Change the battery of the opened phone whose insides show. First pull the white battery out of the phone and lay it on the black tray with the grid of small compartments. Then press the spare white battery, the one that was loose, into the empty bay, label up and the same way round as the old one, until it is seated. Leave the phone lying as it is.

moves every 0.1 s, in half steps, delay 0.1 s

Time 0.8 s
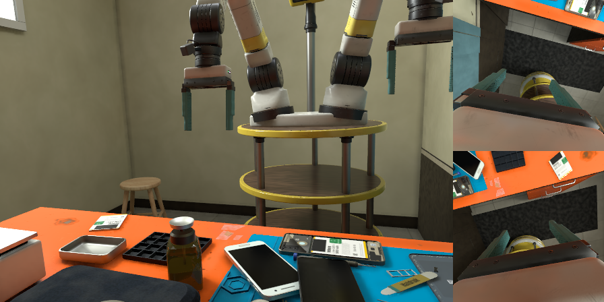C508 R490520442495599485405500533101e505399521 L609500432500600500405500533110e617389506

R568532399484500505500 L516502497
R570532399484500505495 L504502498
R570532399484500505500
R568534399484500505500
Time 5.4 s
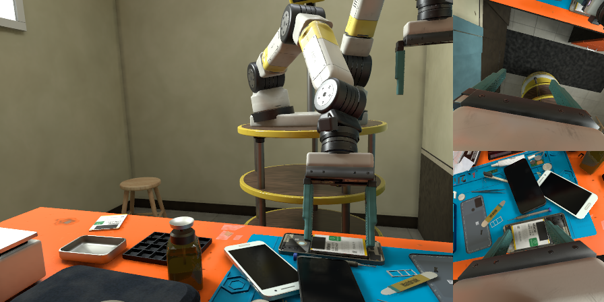C508 R540558374483585450405500532086e549451479 L610500432500600500405500533110e618389506

R500480498
R498484498
R498492498
hold
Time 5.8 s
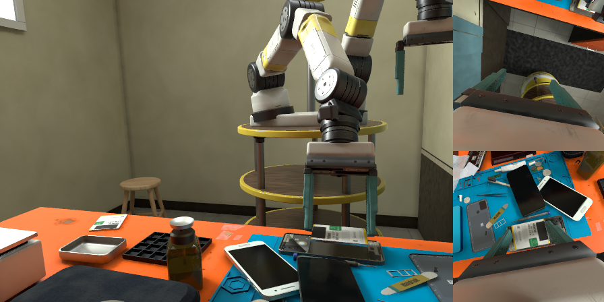C508 R540554374483585450405500532086e549448480 L610500432500600500405500533110e618389506

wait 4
R500504498
hold
hold
hold
R484486501
R464470501500502500500
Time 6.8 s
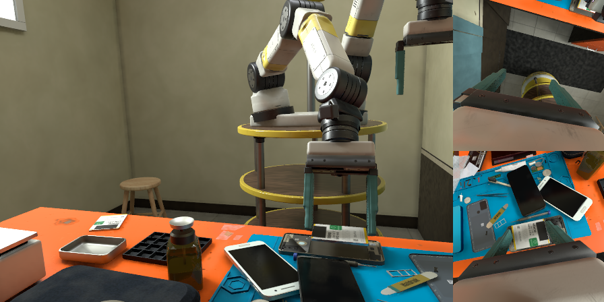C508 R539553374483585450405500532086e548447480 L610500432500600500405500533110e618389506

R434470505
R408478508
R396484510
R394490510
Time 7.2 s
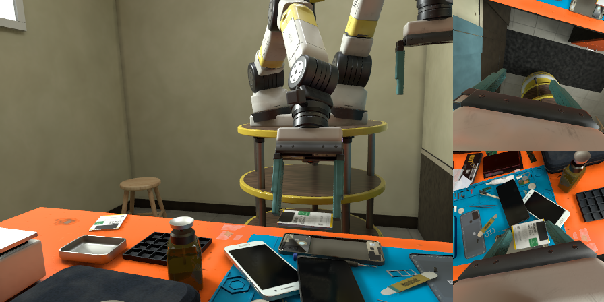C508 R518546376482585450405500533086e536441481 L610500432500600500405500532110e618389506

R394494508500502500500
R392500510
R392504510
R392508510
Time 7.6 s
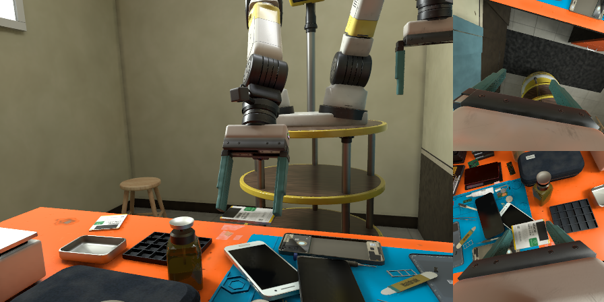C508 R494546378482585450406500534086e520440483 L610500432500600500405500533110e618389506

R394512508500502500500
R396516508
R404524508
R416530507
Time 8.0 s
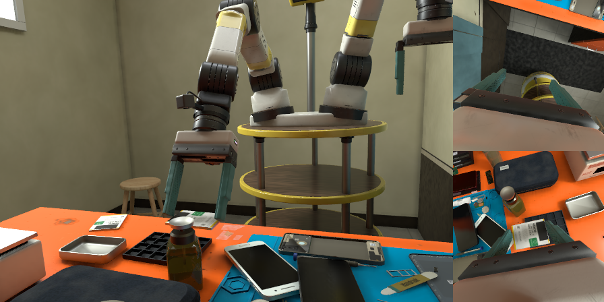C508 R472550380481585451406499534086e504445485 L610500432500600500405500533110e618389506

R442532504500502500500
R470528501
R490516498
R498508498
